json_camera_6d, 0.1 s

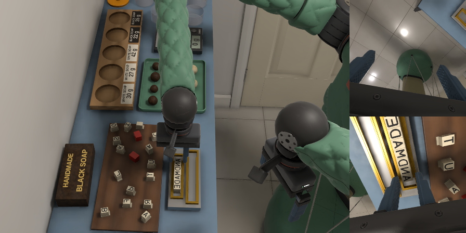R 9 111 1211, -1 66 75, -100 -3 1, 28. L 214 154 912, -1 66 76, -36 -71 61, 110. Camera 1038, 1 -66 -76
{"right": {"position": [0.009, 0.111, 1.211], "rotation": [-0.030, 0.752, -0.659, -1.000, -0.028, 0.013], "gripper": 0.028}, "left": {"position": [0.214, 0.154, 0.912], "rotation": [-0.933, 0.269, -0.240, -0.361, -0.706, 0.610], "gripper": 0.110}}

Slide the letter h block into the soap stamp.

{"right": {"position": [0.003, 0.097, 1.205], "rotation": [0.023, 0.753, -0.657, -1.000, 0.012, -0.021], "gripper": 0.028}, "left": {"position": [0.215, 0.154, 0.911], "rotation": [-0.933, 0.268, -0.241, -0.361, -0.705, 0.610], "gripper": 0.110}}
